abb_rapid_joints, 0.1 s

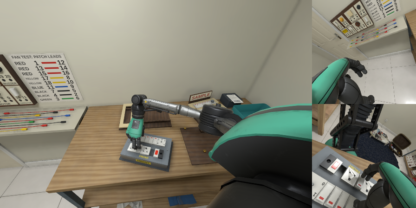R joints 49 40 -57 76 -91 93 76, 453 -213 96, 8 -10 -99, -66 74 -12, 55, tips 15 11 124, 24 82 125, 6 82 125, -10 39 65, -22 39 58. L joints 50 107 -44 102 103 -56 0, 423 520 378, 0 -1 -100, -100 0 0, 55, tips 15 -12 124, 24 -81 126, 6 -82 125, -10 -40 66, -21 -39 60. Torso joints 413. Base. Head -35 37. Camera 92 -50 637, 64 -46 -61, -58 -82 1
T_ROB_R: MoveAbsJ [49.4,40.2,-57.1,76.0,-91.5,93.1,76.2], vmax, fine, tool0;
T_ROB_R: g_MoveTo 55.4;
T_ROB_R: Set_thumb [15.3,11.4,124.2];
T_ROB_R: Set_index [23.5,81.7,125.1];
T_ROB_R: Set_middle [6.3,81.9,125.3];
T_ROB_R: Set_ring [-9.8,39.3,64.5];
T_ROB_R: Set_little [-21.6,39.1,58.5];
T_ROB_L: MoveAbsJ [49.9,107.3,-44.5,102.2,102.5,-56.2,0.1], vmax, fine, tool0;
T_ROB_L: g_MoveTo 54.6;
T_ROB_L: Set_thumb [15.2,-11.9,124.2];
T_ROB_L: Set_index [24.2,-81.5,125.5];
T_ROB_L: Set_middle [6.2,-81.6,125.3];
T_ROB_L: Set_ring [-9.6,-39.9,66.0];
T_ROB_L: Set_little [-21.1,-38.7,60.0];
Set_torso [413.2];
Set_base [0.0,0.0,0.0];
Set_head [-35.3,36.7];

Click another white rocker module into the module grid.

T_ROB_R: MoveAbsJ [49.3,39.8,-58.1,74.9,-93.5,91.8,75.5], vmax, fine, tool0;
T_ROB_R: g_MoveTo 54.5;
T_ROB_R: Set_thumb [15.2,11.9,124.2];
T_ROB_R: Set_index [23.6,82.4,125.6];
T_ROB_R: Set_middle [6.4,81.5,125.2];
T_ROB_R: Set_ring [-9.8,40.1,65.1];
T_ROB_R: Set_little [-21.4,39.1,58.6];
T_ROB_L: MoveAbsJ [49.9,107.4,-44.5,102.2,102.6,-56.1,0.0], vmax, fine, tool0;
T_ROB_L: g_MoveTo 55.1;
T_ROB_L: Set_thumb [15.2,-11.3,124.2];
T_ROB_L: Set_middle [6.3,-82.1,125.2];
T_ROB_L: Set_ring [-9.7,-40.0,65.8];
T_ROB_L: Set_little [-20.8,-38.6,60.0];
Set_base [0.0,-0.1,0.0];
